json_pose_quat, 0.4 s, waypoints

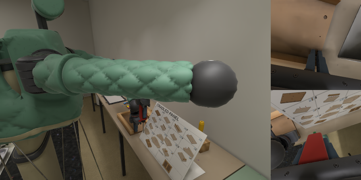R 525 -79 1048, -1 0 -100, 2 -100 0, 42. L 516 66 830, 0 0 -100, 15 -99 0, 6. Base. Camera 250 -824 1515, 27 89 -36, 95 -31 -3
{"right": {"position": [0.525, -0.079, 1.048], "rotation": [0.000, -1.000, -0.012, 0.003], "gripper": 0.042}, "left": {"position": [0.516, 0.066, 0.830], "rotation": [0.001, 0.997, 0.076, -0.001], "gripper": 0.006}, "base": [0.000, 0.000, 0.000]}

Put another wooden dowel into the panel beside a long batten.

{"right": {"position": [0.525, -0.079, 1.050], "rotation": [0.001, -1.000, -0.011, 0.003], "gripper": 0.032}, "left": {"rotation": [-0.001, 0.997, 0.076, 0.005], "gripper": 0.023}}
